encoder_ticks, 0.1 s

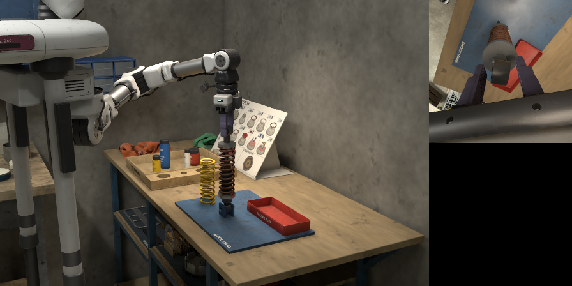R joints -37 101 72 109 73 103 166, 662 -144 298, 1 0 -100, 88 48 0, 43. Torso joints 687. Camera -361 -1325 675, 61 75 -26, 77 -64 0
1626,3202,2865,3284,2882,3218,3940,43,687

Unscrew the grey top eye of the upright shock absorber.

1628,3205,2866,3284,2884,3219,3939,12,687
